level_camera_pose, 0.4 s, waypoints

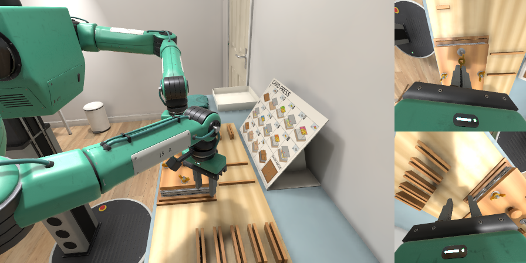R -7 437 420, 0 100 0, -79 0 61, 38. L -86 418 630, 0 100 0, 98 0 -18, 2. Base. Camera 1360, -4 51 86, 100 7 0
R498609355500600500421500561038 L478604407500600500598500482002 B500500500

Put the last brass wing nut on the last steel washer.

L479604408500600500598500482000
